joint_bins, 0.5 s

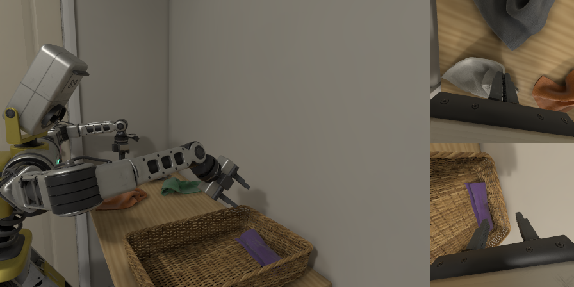R joints 127 65 -121 97 -98 46 -58, 591 -351 216, 76 8 -64, 64 6 77, 54. L joints 100 86 -93 101 92 -98 -156, 372 462 96, -1 1 -100, 15 -99 -1, 4. Torso joints 356. Base. Camera 181 -1028 532, 43 88 -21, 90 -43 4

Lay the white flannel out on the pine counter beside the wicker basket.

129 128 128 128 128 128 128 124 133 128 123 128 128 128 128 0 165 128 128 128
